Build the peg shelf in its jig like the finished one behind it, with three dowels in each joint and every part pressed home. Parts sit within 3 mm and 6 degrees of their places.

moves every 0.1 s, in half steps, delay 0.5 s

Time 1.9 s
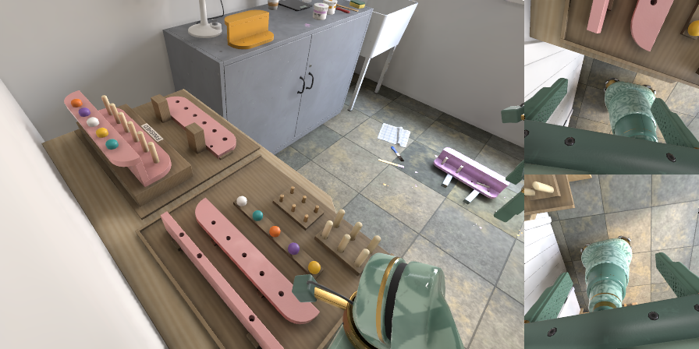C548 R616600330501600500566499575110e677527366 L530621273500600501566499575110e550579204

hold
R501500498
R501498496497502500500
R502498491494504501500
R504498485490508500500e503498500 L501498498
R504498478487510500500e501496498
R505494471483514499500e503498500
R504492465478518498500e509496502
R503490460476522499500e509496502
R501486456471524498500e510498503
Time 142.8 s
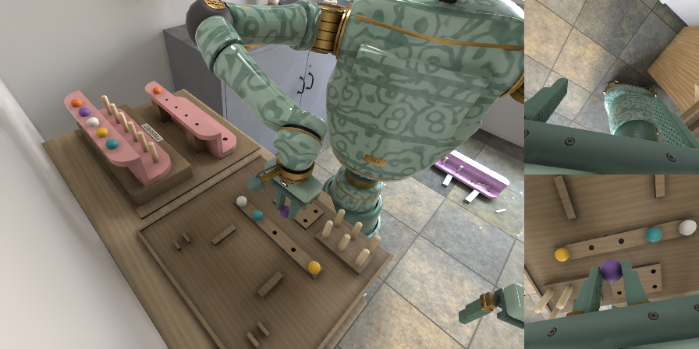C548 R513627342500600499431501572027e472551395 L607636281499600500409499542110e672581313

R433502587
R432502589
R430502587
R430502587
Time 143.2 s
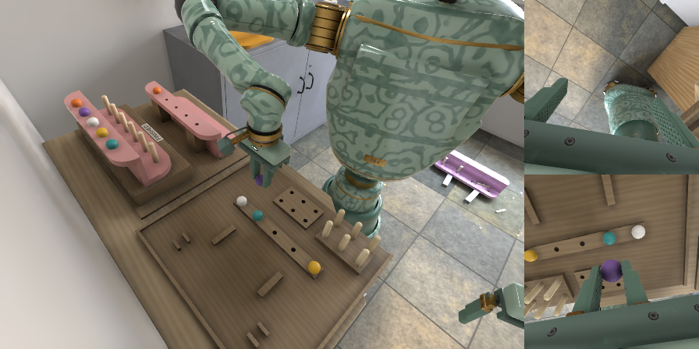C548 R499622360501600499431501572027e463550417 L607636281499600500409499542110e673581313

R432502589
R433502587
R431500586
R431500586e544552577
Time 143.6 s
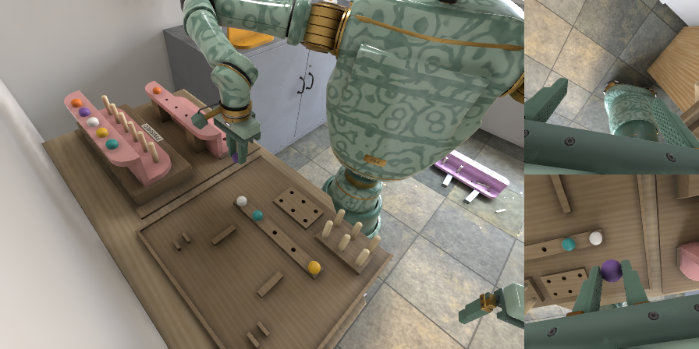C548 R484622378500600499431501572027e460556443 L607636281499600500409499542110e673581313

R432502589
R433502587
R430502590e542534547
R430502587e534528534
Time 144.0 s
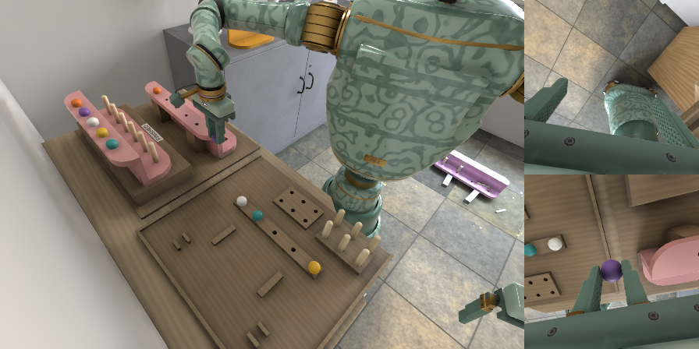C548 R469622396501600499431501572027e465566467 L607636281499600500409499542110e673581313

R431502586e531524529
R432502589e527520524
R432502589e520522513
R430502587e514516508
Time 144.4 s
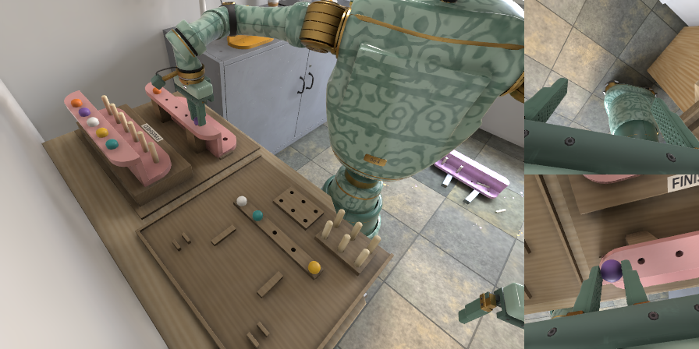C548 R454622415501600499431501572027e475576483 L607636281499600500409499542110e672581313

R433506587e508512503
R438508581e501514496
R447510568e497518490
R461514551
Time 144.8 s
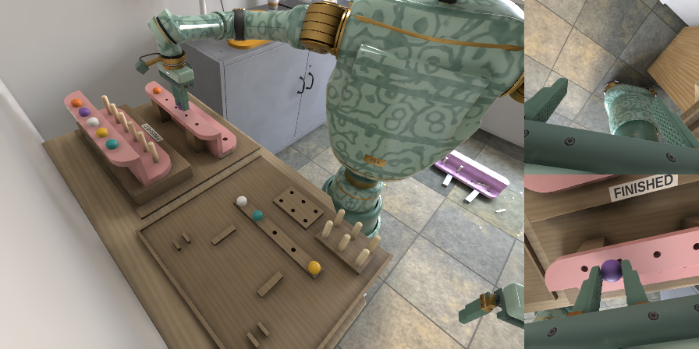C548 R439623433500600499431501572027e482582489 L607636281499600500409499542110e673582313

R476516532
R489510517
R497504508
hold
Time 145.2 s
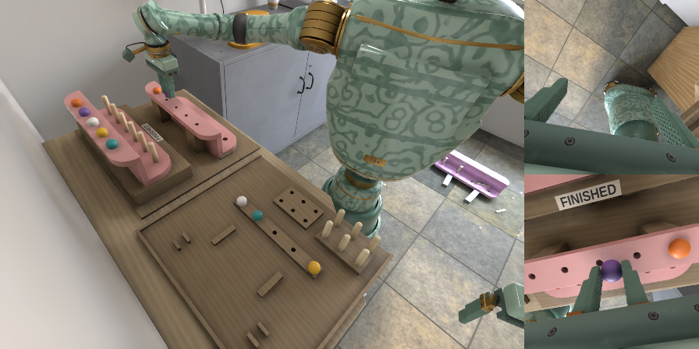C548 R424624450500600499431501572027e484586490 L607636281499600500409499542110e672581313

hold
R500510500
R500522500
R500524500
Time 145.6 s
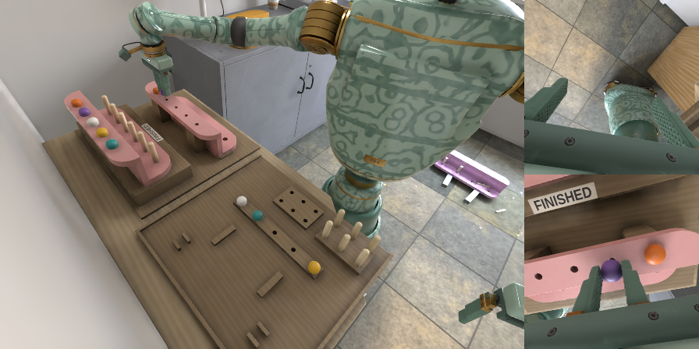C548 R420626456500600499431500572027e483588488 L607636281499600500409499542110e673582313

R500522500
R502522501e504516495
R502522501e504516495
R502520501e502512497
